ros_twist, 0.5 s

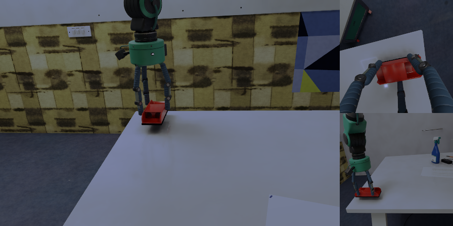R 783 42 817, 0 0 -100, 28 96 0, 81. Camera 335 -662 1128, 55 75 -38, 79 -61 -6

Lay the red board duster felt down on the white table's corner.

twist: {linear: {x: 0.009, y: -0.006, z: -0.043}, angular: {x: 0.00, y: 0.00, z: 0.00}}
gripper: {position: 0.068}
